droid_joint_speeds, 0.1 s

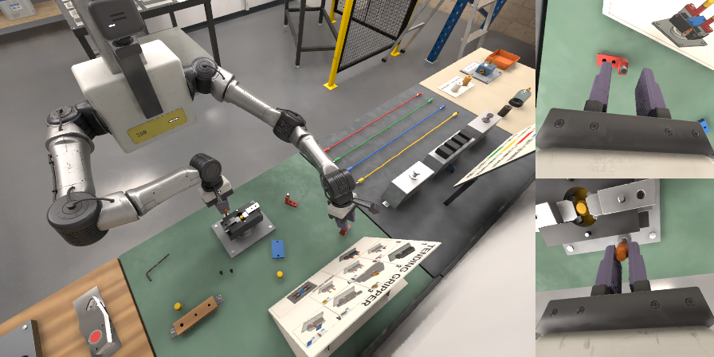R joints 93 13 -100 110 -109 83 101, 455 36 111, 31 0 -95, -1 -100 0, 13. L joints 66 31 -50 58 -134 80 29, 739 348 88, 40 8 -91, 20 -98 0, 32. Torso joints 343. Base. Camera 893 -89 868, -47 34 -81, 59 81 0

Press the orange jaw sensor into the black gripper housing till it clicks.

[-0.03, 0.00, -0.02, -0.01, -0.04, -0.02, 0.00, 1.00, 0.00, 0.00, 0.00, -0.01, 0.00, 0.00, 0.00, 0.66, 0.000, 0.000, 0.000, 0.00]
